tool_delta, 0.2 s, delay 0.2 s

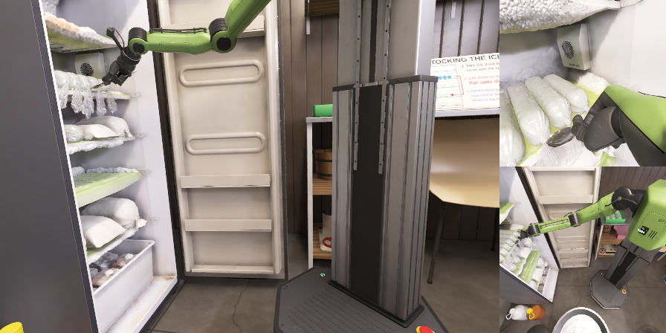R -531 -142 1035, -64 75 -13, -29 -8 95, 0, tips 33 59 108, 19 42 115, 6 37 73, -10 38 58. Base. Camera 882, -1 19 98, 100 5 0

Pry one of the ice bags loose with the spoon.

R501500505502501499500t491496504i501497498m500501499 B500500500
